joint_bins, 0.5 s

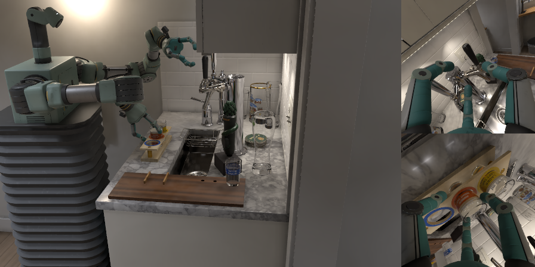R joints 97 11 -105 132 77 -99 133, 427 50 93, 56 26 -79, 71 35 61, 68, tips 0 -53 147, 33 15 153, -33 15 153. L joints 76 36 -40 113 85 -73 133, 592 63 404, 67 -70 -23, -72 -69 -1, 59, tips 0 38 146, 33 -19 146, -32 -18 147. Torso joints 411. Base. Camera 681 -1472 678, -3 93 -37, 100 3 -2

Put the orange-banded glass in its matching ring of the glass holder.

140 129 133 135 141 127 132 175 128 114 128 140 137 124 117 137 124 153 157 113 133 169 94 144 108 128 128 128 128 128 128 128 128 128 128 128 128 128
